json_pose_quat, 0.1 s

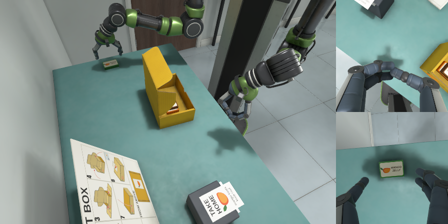R 364 -552 86, -14 -22 -97, -85 52 0, 102, tips 0 -61 146, 12 59 147, -12 59 147. L 437 141 155, 34 0 -94, 0 -100 0, 0, tips 0 5 128, 12 -4 130, -12 -3 130. Base. Camera 920 191 714, -52 -34 -78, -57 82 2
{"right": {"position": [0.364, -0.552, 0.086], "rotation": [0.114, 0.485, -0.865, 0.062], "gripper": 0.102, "thumb": [0.000, -0.061, 0.146], "index": [0.012, 0.059, 0.147], "middle": [-0.012, 0.059, 0.147]}, "left": {"position": [0.437, 0.141, 0.155], "rotation": [0.000, -0.985, 0.000, -0.174], "gripper": 0.000, "thumb": [0.000, 0.005, 0.128], "index": [0.012, -0.004, 0.130], "middle": [-0.012, -0.003, 0.130]}, "base": [0.000, 0.000, 0.000]}

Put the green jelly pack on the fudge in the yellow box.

{"right": {"position": [0.362, -0.554, 0.072], "thumb": [0.000, -0.061, 0.145]}, "left": {"position": [0.437, 0.142, 0.155], "index": [0.012, -0.003, 0.130]}}
